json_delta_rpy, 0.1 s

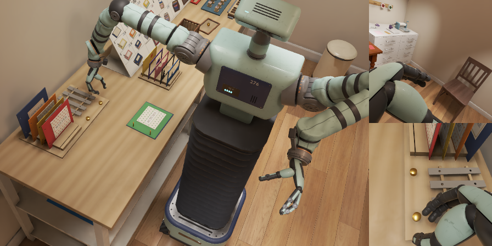R 66 -630 80, -11 54 -83, 75 -50 -43, 27, tips 13 19 104, 20 59 105, 6 59 105. L 497 205 498, 68 -58 -44, -61 -78 9, 81, tips 13 10 103, 18 -89 104, 3 -89 105. Base. Camera 1059 99 1322, -62 -18 -76, -41 90 11

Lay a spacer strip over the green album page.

{"right": {"position": {"x": 3.3, "y": -16.8, "z": -1.9}, "rotation": {"roll": -4.5, "pitch": -2.8, "yaw": 6.2}}}
